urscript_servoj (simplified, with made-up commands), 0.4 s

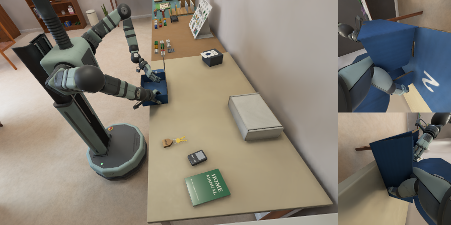R joints 122 37 24 120 -7 9 -124, 481 -116 801, 53 0 -85, 1 100 1, 11, tips 12 35 104, 18 59 105, 3 58 105, -11 55 102. L joints 121 25 8 129 -39 34 -146, 478 110 820, 79 4 -61, -3 100 2, 60, tips 12 -3 104, 18 -76 105, 3 -76 105, -10 -76 102. Torso joints 639. Base. Camera 549 -844 1462, -2 69 -72, 99 -7 -9
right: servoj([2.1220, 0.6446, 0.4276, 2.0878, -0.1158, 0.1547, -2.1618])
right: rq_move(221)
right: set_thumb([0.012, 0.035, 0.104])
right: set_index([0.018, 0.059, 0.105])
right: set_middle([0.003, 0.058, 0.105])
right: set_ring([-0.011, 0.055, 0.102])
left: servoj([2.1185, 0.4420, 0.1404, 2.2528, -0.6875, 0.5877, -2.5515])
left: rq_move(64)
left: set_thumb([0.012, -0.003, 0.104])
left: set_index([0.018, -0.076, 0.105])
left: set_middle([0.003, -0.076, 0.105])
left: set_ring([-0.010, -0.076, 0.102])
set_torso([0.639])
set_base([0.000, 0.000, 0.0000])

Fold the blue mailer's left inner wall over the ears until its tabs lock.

right: servoj([2.1297, 0.6451, 0.4252, 2.1021, -0.1202, 0.1763, -2.1815])
right: rq_move(255)
right: set_thumb([0.017, 0.067, 0.085])
right: set_index([0.017, 0.043, 0.099])
right: set_middle([0.003, 0.050, 0.102])
right: set_ring([-0.010, 0.051, 0.100])
left: servoj([2.4390, 0.4247, 0.0309, 2.4063, -0.5330, 0.4124, -2.2603])
left: rq_move(0)
left: set_thumb([0.012, 0.011, 0.104])
left: set_index([0.018, -0.088, 0.105])
left: set_middle([0.003, -0.089, 0.105])
left: set_ring([-0.010, -0.089, 0.103])
set_base([0.000, 0.000, -0.0002])
